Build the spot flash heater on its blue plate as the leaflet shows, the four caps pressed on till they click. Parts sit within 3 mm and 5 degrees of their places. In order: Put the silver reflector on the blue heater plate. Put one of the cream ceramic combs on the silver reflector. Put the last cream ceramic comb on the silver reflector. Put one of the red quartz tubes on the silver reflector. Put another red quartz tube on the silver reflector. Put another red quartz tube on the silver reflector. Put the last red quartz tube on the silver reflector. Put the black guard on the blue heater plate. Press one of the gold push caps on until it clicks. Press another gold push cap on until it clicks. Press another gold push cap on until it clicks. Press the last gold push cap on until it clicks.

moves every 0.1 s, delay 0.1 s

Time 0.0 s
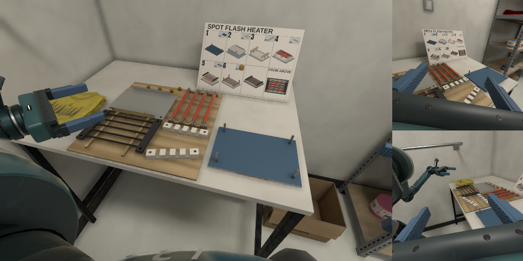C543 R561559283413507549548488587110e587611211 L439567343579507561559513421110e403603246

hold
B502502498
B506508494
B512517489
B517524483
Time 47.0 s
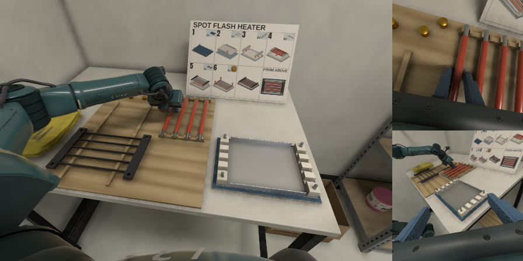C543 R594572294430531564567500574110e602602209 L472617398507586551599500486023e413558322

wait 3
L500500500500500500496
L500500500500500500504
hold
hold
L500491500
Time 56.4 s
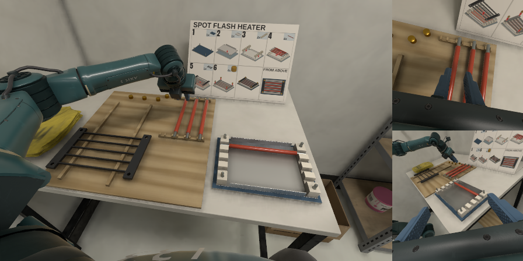C543 R594572294430531564567500574110e602602209 L483603396507586551599500486025e419555325

hold
hold
hold
L500509500
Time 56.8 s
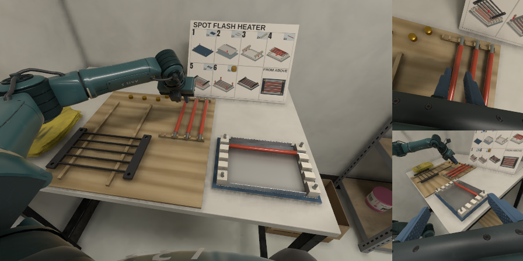C543 R594572294430531564567500574110e602602209 L483604396507586551599500487025e418555325

L500518500
L500522500
L500520500e502504500
L500518500
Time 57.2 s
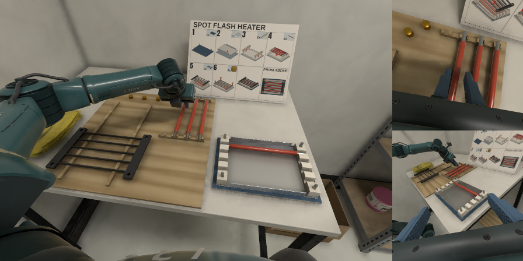C543 R594572294430531564567500574110e602602209 L483612396506586551599500487025e419558325

L500515500
L500510500499500500500
hold
hold
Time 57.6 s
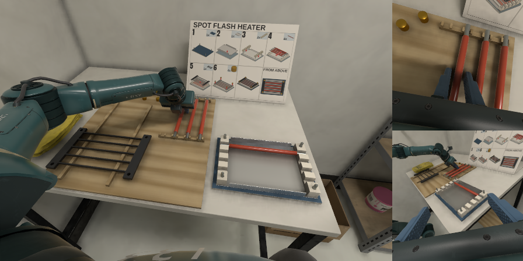C543 R594572294430531564567500574110e602602209 L483617396506586551599500487025e420559325

L500499500500500500484
hold
hold
hold
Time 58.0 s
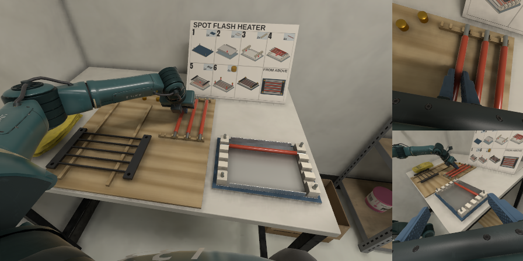C543 R594572294430531564567500574110e602602209 L483616396506586551599500487013e420559325

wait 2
L500491500
L501480499500501500500
L505468495500504500500
L511464490500508500500
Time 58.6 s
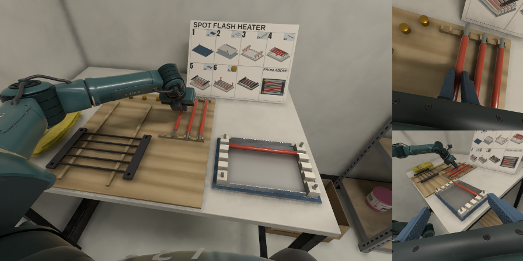C543 R594572294430531564567500574110e602602209 L483611396507586551599500486013e419556325

L519473484500512500500
L526489479500516500500
L530499476500519500500
L530500476500520500500
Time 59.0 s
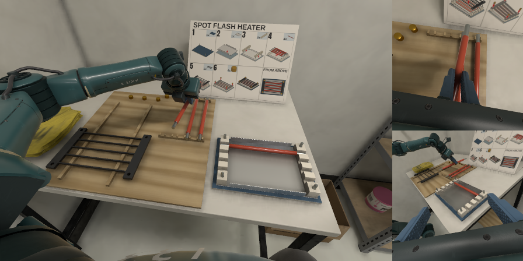C543 R594572294430531564567500574110e602602209 L492602389517586548594500467013e418554325

L529500475500519500500
L529500475501519500500
L529500475500519500500e506498503
L530499475500519500500
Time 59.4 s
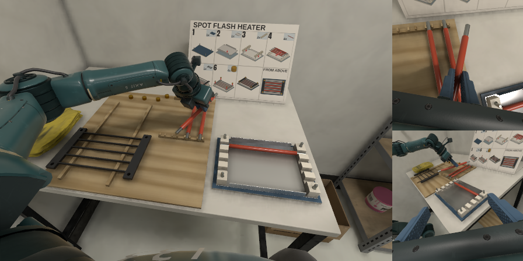C543 R594572294430531564567500574110e602602209 L505602379530586542581500442013e421555326

L530499475500519500500
L529500475500519500500
L528500475500519500500
L528500475500519500500
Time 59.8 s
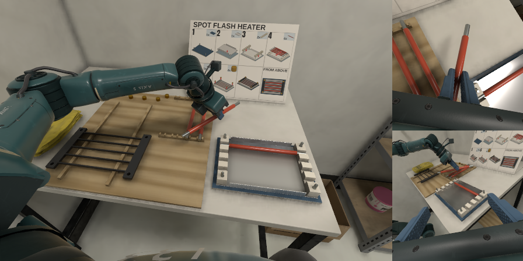C543 R594572294430531564567500574110e602602209 L517602368540586531562500421013e425555328

L529499474500519500500
L528499474500519500500
L528499475500519500500
L528500475500519500500
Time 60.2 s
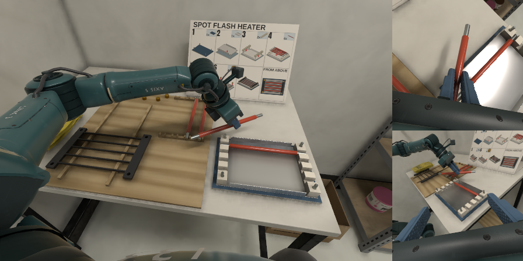C543 R594572294430531564567500574110e602602209 L530602358547586519537500407013e433556330

L528500474500519500500
L527500474501519500500
L527500475501518500500
L526501475500518500500
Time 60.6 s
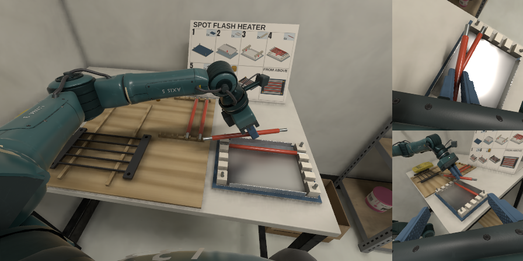C543 R594572294430531564567500574110e602602209 L542602347550586505510500400013e442557331

L524505477500517500500
L521510480500515500500
L513516488500509500500
L505517495
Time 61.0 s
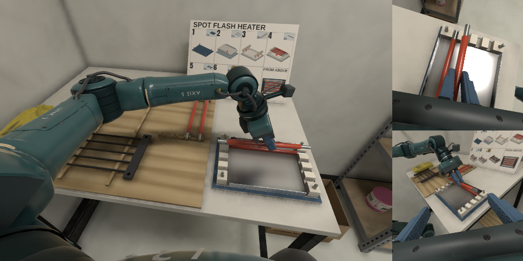C543 R594572294430531564567500574110e602602209 L551605338550586493487500401013e451560331

L500512499
hold
hold
hold
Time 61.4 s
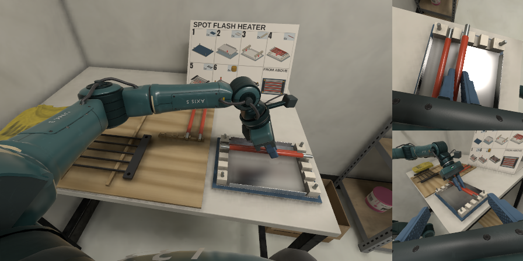C543 R594572294430531564567500574110e602602209 L552609338550586493486500401013e451562330

L500501501
L501503501500500501500
L501505500
L500505500
L500505500
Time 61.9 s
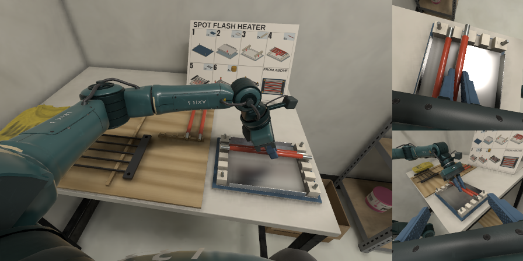C543 R594572294430531564567500574110e602602209 L552611338549587492486500401013e451562330

L500505500
L500505500
L500505501
L500505500
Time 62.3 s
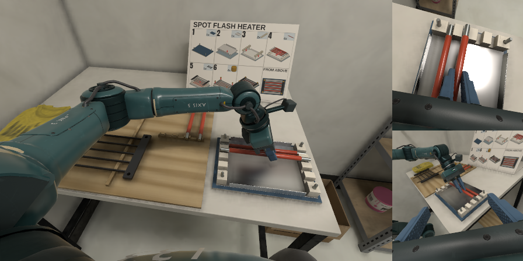C543 R594572294430531564567500574110e602602209 L552613338549587493486500401013e452563330

L500506500
L500506500
L500505500
L500505500
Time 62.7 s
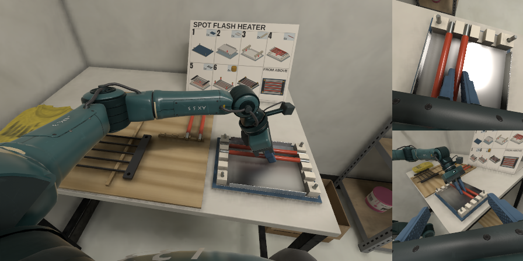C543 R594572294430531564567500574110e602602209 L552615338549587493486500401013e452564329

L500505500
L500504500
hold
L500500500
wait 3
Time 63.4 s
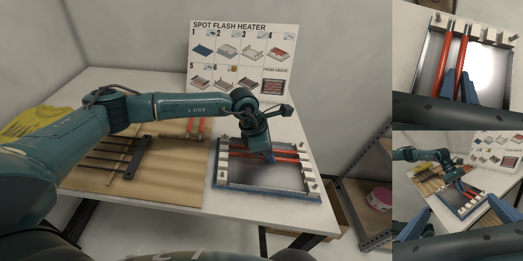C543 R594572294430531564567500574110e602602209 L552616338550587492486500401013e452565329

hold
hold
L500500500500500500510
L500500500500500500509
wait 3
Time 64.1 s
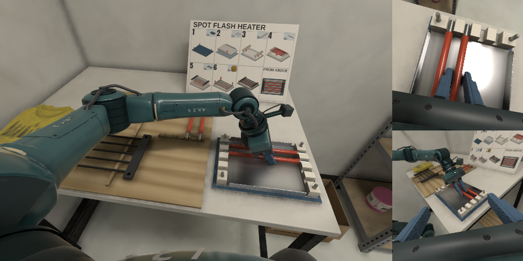C543 R594572294430531564567500574110e602602209 L552616338550587492486500401022e452565329

L500494500
L499485500
L497472502500498500503
L494461506500496500500
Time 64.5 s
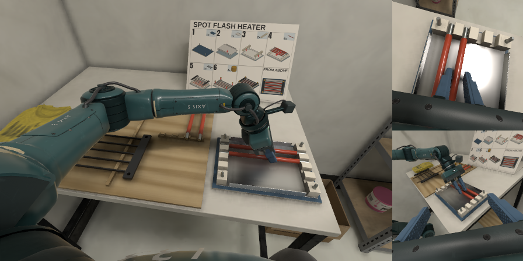C543 R594572294430531564567500574110e602602209 L551610338550587493487500401025e451562330

L488466513500491500500
L482483520500485500500
L478495524500482500500
L477499525500481500500
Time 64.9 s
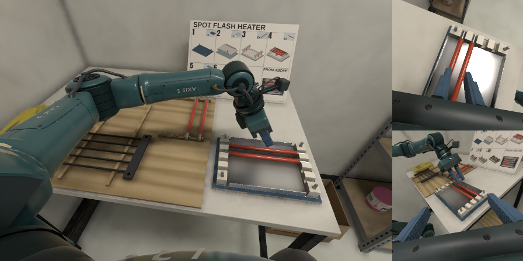C543 R594572294430531564567500574110e602602209 L545601345550586503506500400025e444557331

L477500525500481500500
L477500524500481500500
L477500524500481500500
L477500524500482500500
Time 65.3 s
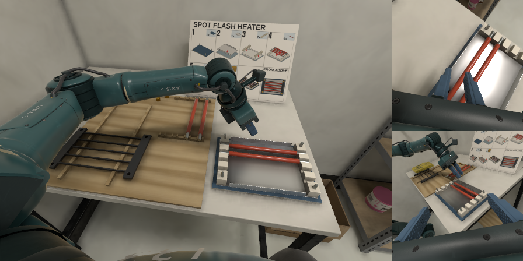C543 R594572294430531564567500574110e602602209 L535601356547586517533500406025e436556330

L476501525500482500500
L476501525500481500500
L477500524500481499500
L477500524500481499500
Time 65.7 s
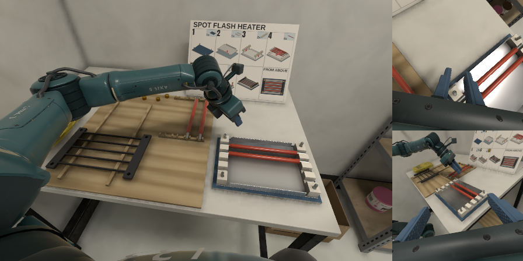C543 R594572294430531564567500574110e602602209 L525601366541586530558500418025e430556329

L476500524500482500500e490496498
L475500524500482500500e493495499
L475500524500481500500e494496499
L475501524500481500500
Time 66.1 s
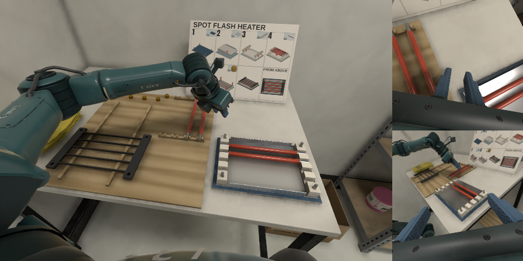C543 R594572294430531564567500574110e602602209 L514601376532586540578500437025e427555328

L476500524500481500500
L476500524500481500500
L476500524500481500500
L475501523500482500500
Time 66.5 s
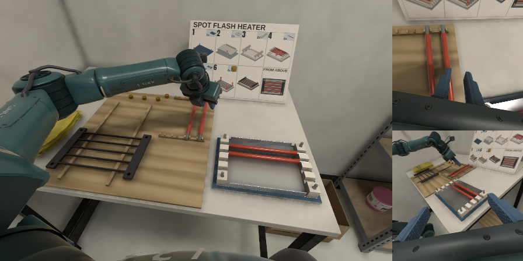C543 R594572294430531564567500574110e602602209 L503601386520586548592500461025e425555328

L476501522500482500500
L477501521500483499500
L483504516500487500500
L490510509500492500500
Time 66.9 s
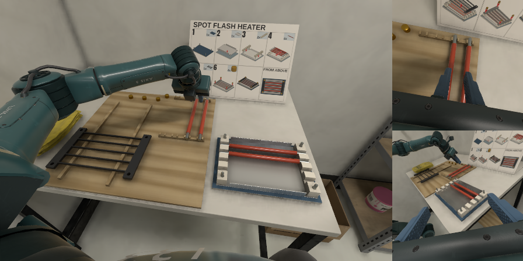C543 R594572294430531564567500574110e602602209 L494601394508586551599500484025e426555328

L497510503
L499505501
hold
hold
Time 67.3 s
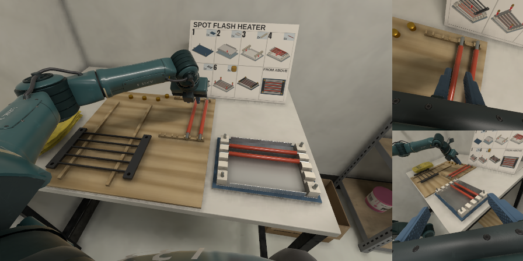C543 R594572294430531564567500574110e602602209 L493604395507586551599500487025e426556328

L500510500
L500519500
L501523500
L501521501
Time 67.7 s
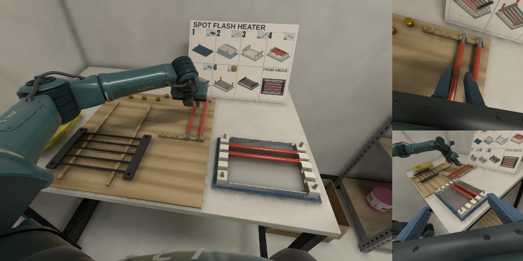C543 R594572294430531564567500574110e602602209 L493610395507586551599500487025e426558328

L500519500
L500515500
L500509500
hold
